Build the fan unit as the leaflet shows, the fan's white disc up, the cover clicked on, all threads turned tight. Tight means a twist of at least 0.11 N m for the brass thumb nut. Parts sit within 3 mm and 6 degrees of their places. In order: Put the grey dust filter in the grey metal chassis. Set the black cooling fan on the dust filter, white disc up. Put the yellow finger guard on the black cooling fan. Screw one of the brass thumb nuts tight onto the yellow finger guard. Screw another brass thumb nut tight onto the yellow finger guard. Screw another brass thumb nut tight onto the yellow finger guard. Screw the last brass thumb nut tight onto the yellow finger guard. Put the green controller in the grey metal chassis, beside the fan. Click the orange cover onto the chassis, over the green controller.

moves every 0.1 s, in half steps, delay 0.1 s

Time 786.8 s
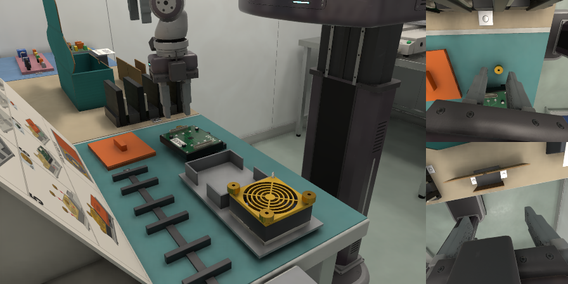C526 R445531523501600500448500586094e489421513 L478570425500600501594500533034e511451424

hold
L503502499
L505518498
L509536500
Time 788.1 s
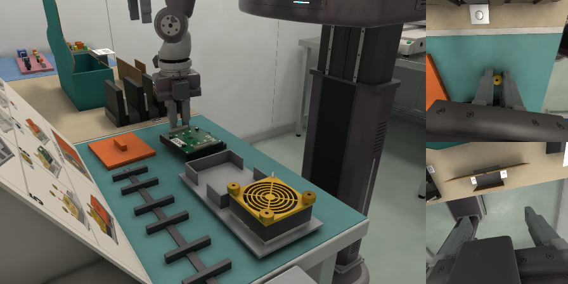C526 R445531523501600500448500586094e489421513 L479579425500600501594500533017e509459424

L503454497500498500500
L508438488500492500500
L518438475498482499500
L532450448498464499500
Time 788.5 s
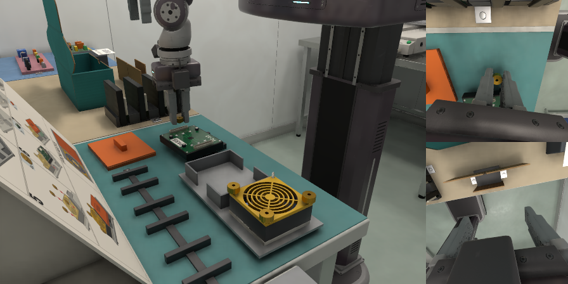C526 R445531523501600500448500586094e489421513 L480570424500600501593500537017e512449422

L543466427500448500500
L552480414500438500500
L554488408498436499500
L555492406499434497500
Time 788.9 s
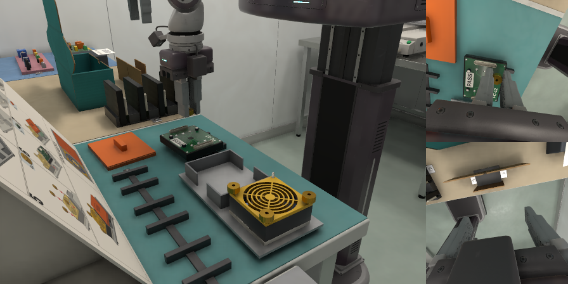C526 R445531523501600500448500586094e489421513 L489564409499600501573500568017e518442411

L557492407498434499500
L557492407498434499500
L555492406498434499500
L557492407498432499500
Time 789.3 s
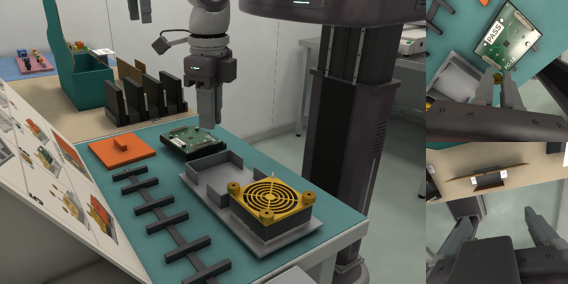C526 R445531523501600500448501586094e489421514 L499562390499600501534500594017e524440397

L556492409498434499500
L557492407498434499500
L554492408498434499500
L553494410498436499500
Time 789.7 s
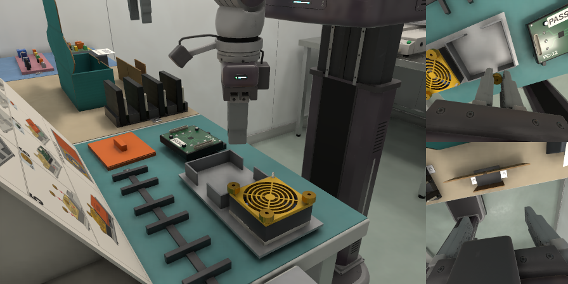C526 R445531523501600500448500586094e489421514 L510561371499600500488500599017e533439385

L549498419498442499500
L534510443498460499500
L518520469498478499500
L508518488
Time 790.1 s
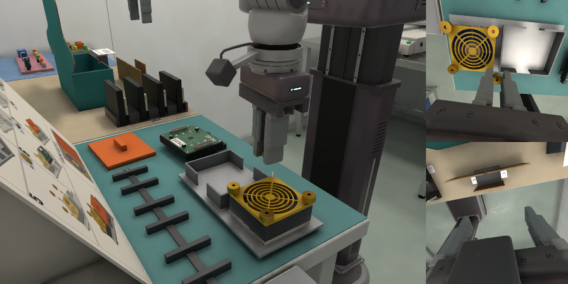C526 R445531523501600500448500586094e489421514 L519562356499600500454500589017e538441377

L503506497500496500500
hold
L502498501500500500500
hold
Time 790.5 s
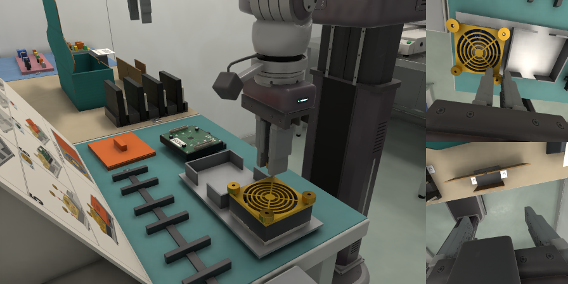C526 R445531523501600500448500586094e489421514 L519563356500600500452500588017e538442376

hold
L503502499
L502506501499502502500
L505510502
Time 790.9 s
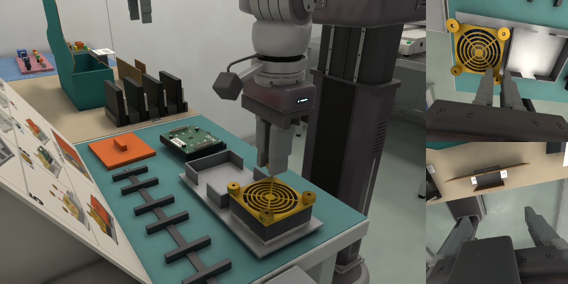C526 R445531523501600500448500586094e489421514 L519564355500600500452500588017e538443376

L506510505
L504510502
L500512500
L501508498
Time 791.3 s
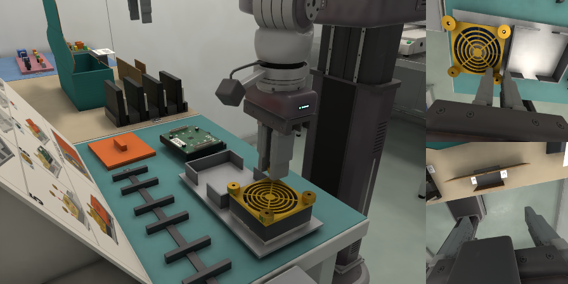C526 R445531523501600500448500586094e489421514 L519567356499600499453500588017e537445375

L500504500500500500500
hold
hold
L500504500500550500500
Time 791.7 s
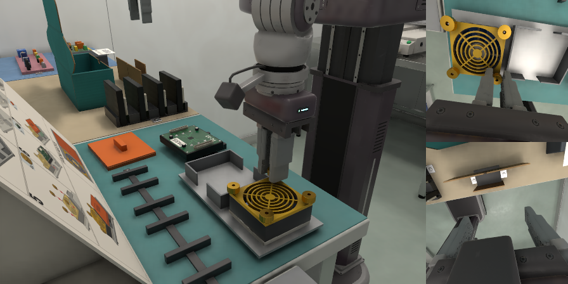C526 R445531523501600500448500586094e489422513 L520567356499600500453500588017e537445375

L500504500500600500500
L501504498500622500500
L501504498499624502500
L501504498499626502500
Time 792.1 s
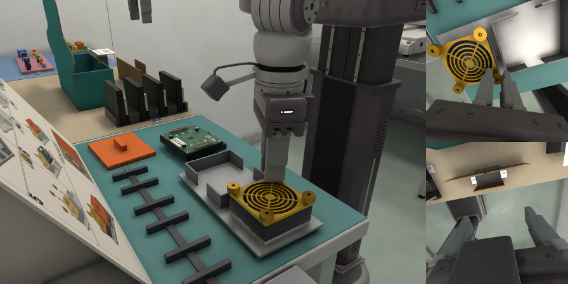C526 R445531523501600500448500586094e489422514 L519567356500600500517500598017e537445375

L501504498499628502500
L501504498500626500500
L501504498500626500500
L500504496499626502500
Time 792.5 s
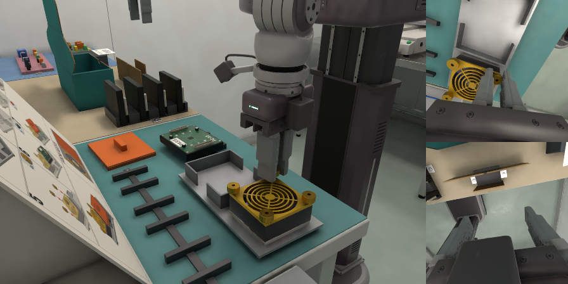C526 R445531523501600500448500586094e489422513 L520567356499600500588500548017e538445375

L500502496499626502500
L500502496499626502500
L499502497499626502500
L497502497499626502500
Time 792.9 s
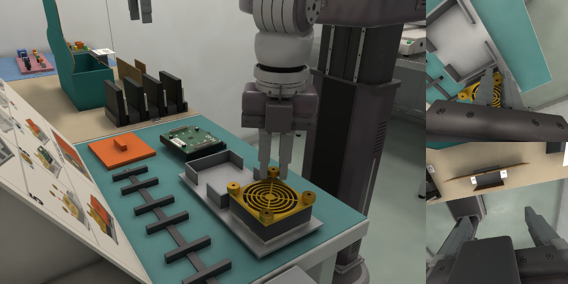C526 R445531523501600500448500586094e489422513 L520567356500600501592501461017e538445375

L497502497499628502500
L497502497499628502500
L497502497499626502500
L497502497499626502500
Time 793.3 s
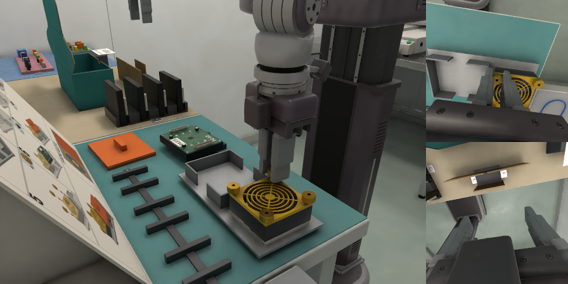C526 R445531523501600500448500586094e489421513 L520567356500600501527500404017e538445375

L496502498499626502500
L496502498499626502500
L496502498499626502500
L498502499499626502500
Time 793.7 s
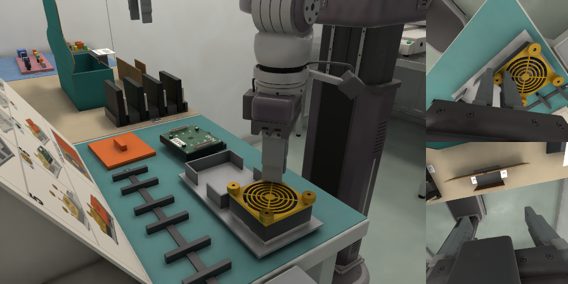C526 R445531523501600500448500586094e489421513 L520567356500600500442500419017e538445375

L497502501499626502500
L497502501501626503500
L497502501501624503500
L497502501499612502500
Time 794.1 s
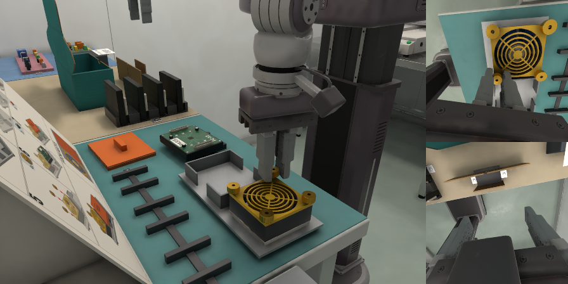C526 R445531523501600500448500586094e489421513 L520567356500600500400500495017e538445375

L500502500499590502510
L500502500499554502509
hold
hold
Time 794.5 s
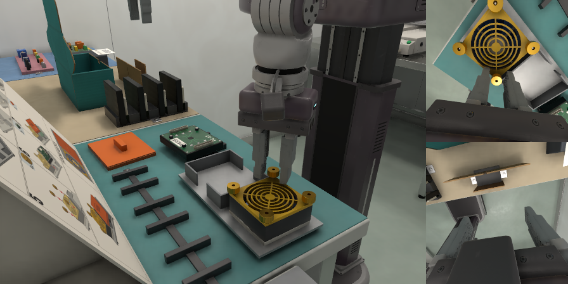C526 R445531523501600500448500586094e489421514 L519568356500600500411500546026e538445375

L504498502500500500500
L502498501
hold
hold
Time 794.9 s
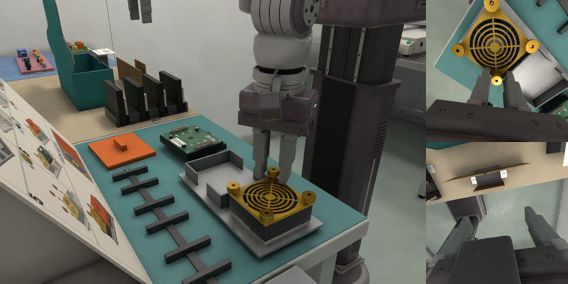C526 R445531523501600500448500586094e489421514 L519567356500600500412500547026e538445375

hold
L502498501500450500500
L502498501500400500500
L502498501500376500500
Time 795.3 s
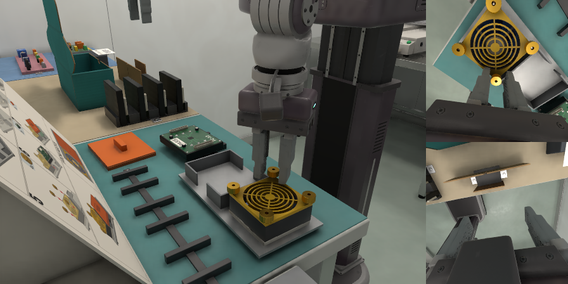C526 R445531523501600500448500586094e489421514 L519567356500600500403500525026e538445376

L502500501500376500500
L502500501500376500500
L502500501500376500500
L502498501500374500500
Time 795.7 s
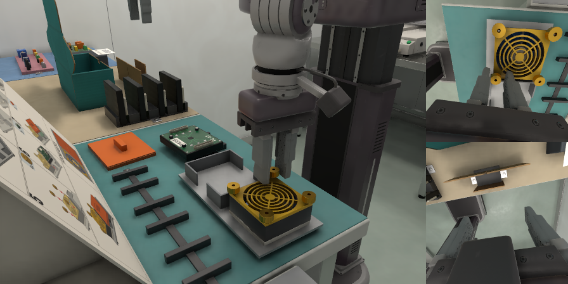C526 R445531523501600500448500586094e489421514 L519567356500600500419500441026e538446375

L502498501500374500500
L502498501500374500500
L502498501500376500500
L502498501502376501500
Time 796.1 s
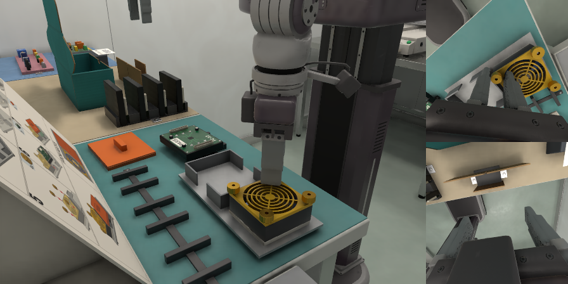C526 R445531523501600500448500586094e489421514 L519567356500600500497500400026e538445375

L502498501502376501500
L503500499500376500500
L503500499500376500500
L502498501500376500500
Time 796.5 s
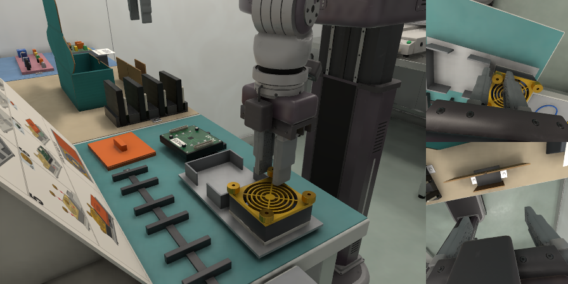C526 R445531523501600500448500586094e489421514 L519567356499600500576500435026e538445375

L502498501500374500500
L502498501500374500500
L502500501502376501500
L502500501502376501500
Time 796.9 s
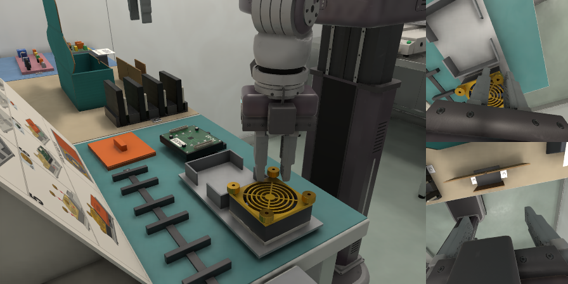C526 R445531523501600500448500586094e489421514 L519567356499600500598501519026e538445375

L502498501500374500500
L502498501500374500500
L502498501500376500500
L502500501500376500500
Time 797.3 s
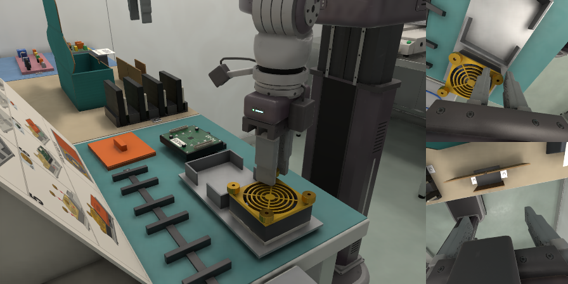C526 R445531523501600500448500586094e489421514 L519567356499600500547501588026e538445375

L502498501500378500500
L502498501500396500500
L502498501500418500485
L504500502500454500500
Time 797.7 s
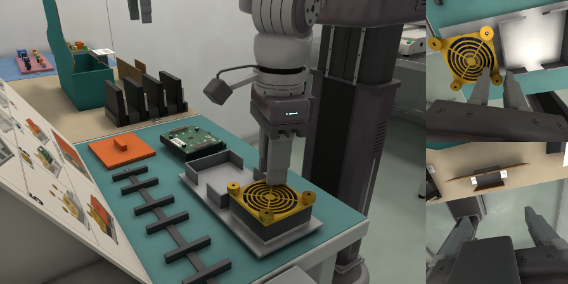C526 R445531523501600500448500586094e489421514 L519567356499600500469500595026e537445375

L504498502500482500500
hold
L504498502500500500493
hold
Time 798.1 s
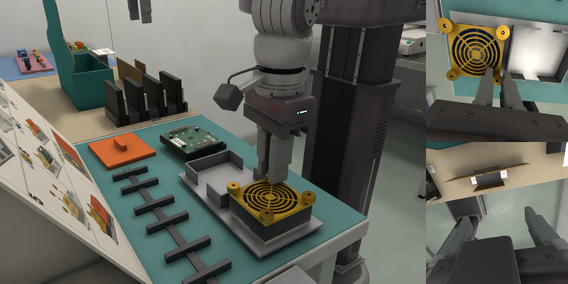C526 R445531523501600500448500586094e489421514 L519567356499600500456500590017e537445375

hold
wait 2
L504498502500550500500
L504498502500600500500
L504498502500624500500
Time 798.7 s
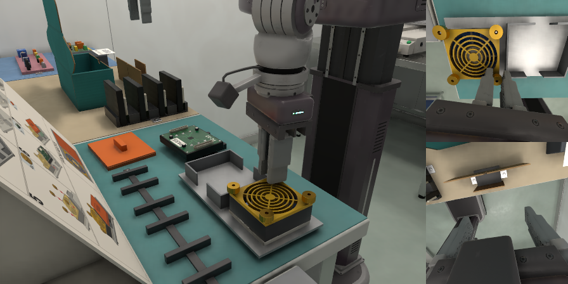C526 R445531523501600500448500586094e489421514 L519567356499600500487500599017e537445375

L504498502500626500500
L504498500500628500500
L504498500499626502500
L503498499499626502500
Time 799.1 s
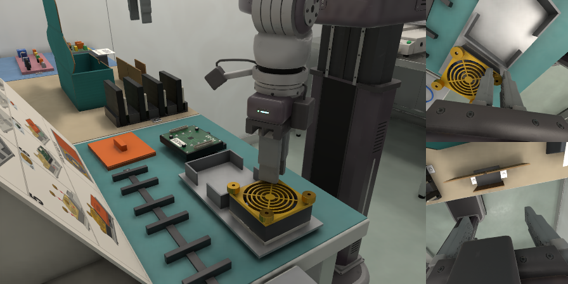C526 R445531523501600500448500586094e489421514 L519567356499600500570501572017e538445375

L503498499500626500500
L503498497498626499500
L502498496497628501500
L501498498499628502500
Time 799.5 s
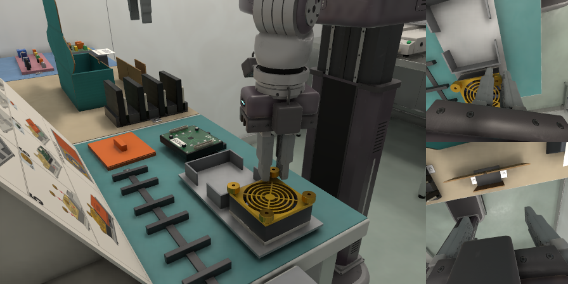C526 R445531523501600500448500586094e489421514 L520567357499600500600501490017e538445375

L501498498499626502500
L499498497499626502500
L499498497497624501500
L499498497497624501500
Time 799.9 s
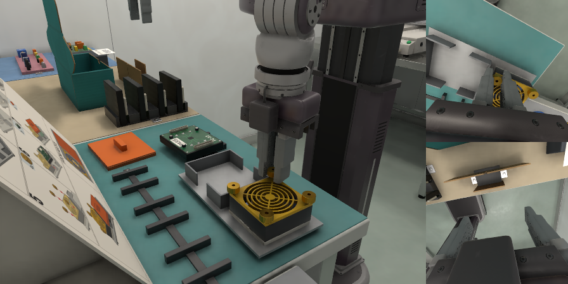C526 R445531523501600500448500586094e489421513 L520567356499600500554501416017e538445375

L498498499499624502500
L498498499500626500500
L498498499499624502500
L497498501499624502500
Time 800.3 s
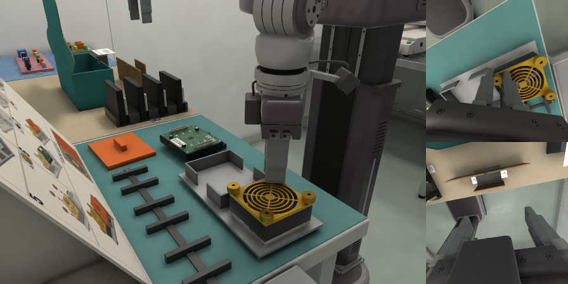C526 R445531522501600500448500586094e489421513 L520567356500600500468500405017e538445375

L497498501499626502500
L499498502499626502500
L499498502499624502500
L499498502499624502500
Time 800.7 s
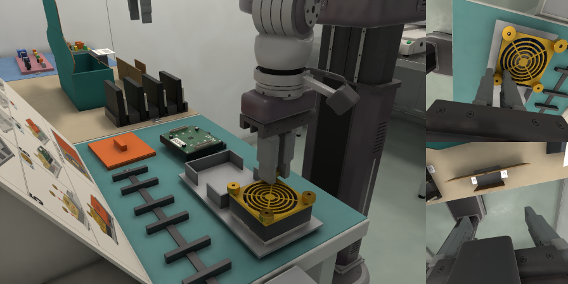C526 R445531522501600500448500586094e489421513 L520568356500600500406500466017e538446375

L498498504499622502500
L500498504499606502500
L501498503499584502510
L501498503500548500500
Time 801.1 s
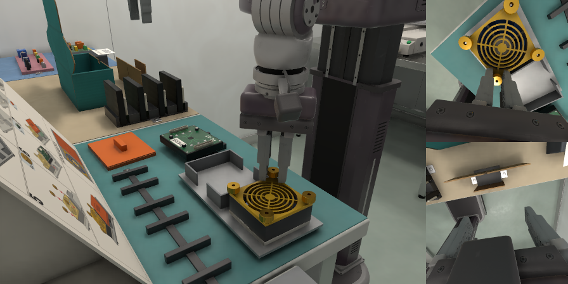C526 R445531523501600500448500586094e489421514 L520568356500600499408500540021e538445376

hold
hold
hold
hold
L502498501500450500500
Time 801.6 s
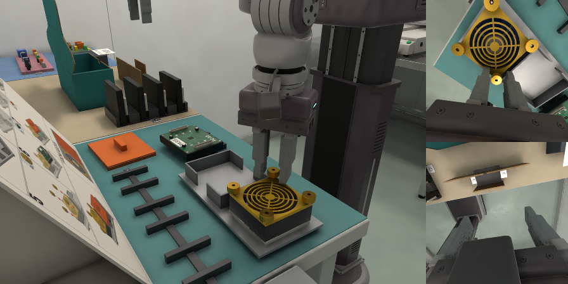C526 R445531523501600500448500586094e489421514 L520567356500600499411500546027e538445376

L502498501500402500500
L502498501500378500500
L502498501500376500500
L502500501500376500500
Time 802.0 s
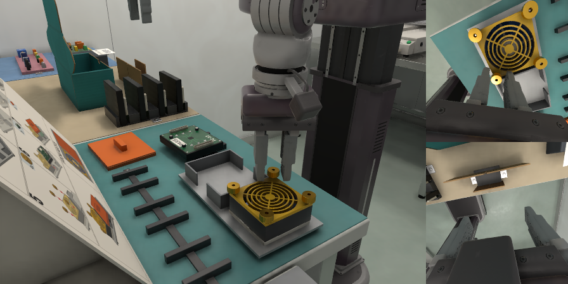C526 R445531523501600500448500586094e489421514 L520567356500600500402500481027e538445376

L502500501500374500500
L502498501500374500500
L502498501500376500500
L502498501500376500500
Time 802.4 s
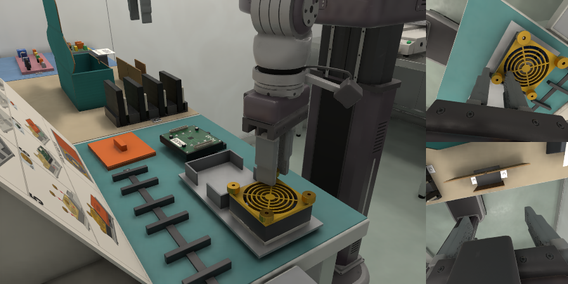C526 R445531523501600500448500586094e489421514 L520567356500600500453500412027e538445376

L502498501502374501500
L502498501502374501500
L502500501500376500500
L502500501500376500500
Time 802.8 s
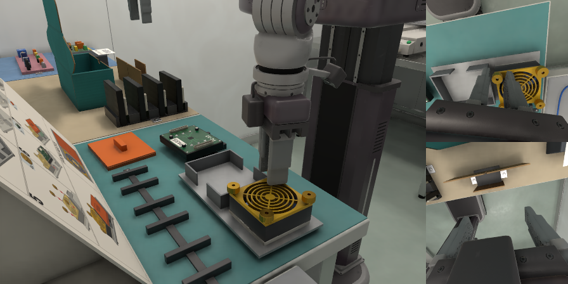C526 R445531523501600500448500586094e489421514 L520567356499600500540501408027e538445375

L502498501500376500500
L502498501500376500500
L502498501500374500500
L502498501500374500500
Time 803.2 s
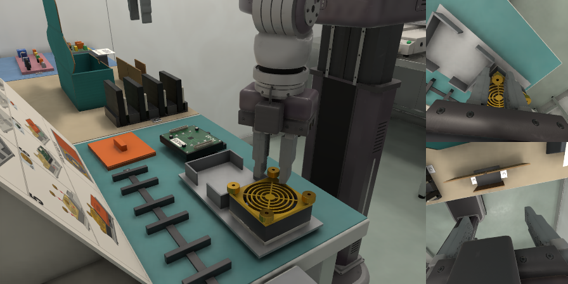C526 R445531523501600500448500586094e489421514 L520567356499600500597501474027e538445375

L503498499502376501500
L502500501502376501500
L502498501500376500500
L502498501500376500500
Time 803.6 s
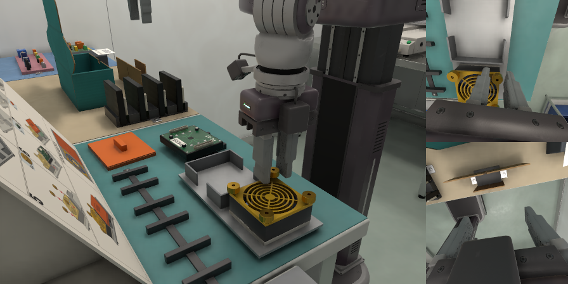C526 R445531523501600500448500586094e489421514 L520568356499600500581501559027e538445375

L503498499500374500500
L502500501500374500500
L502500501500378500500
L502498501500396500500
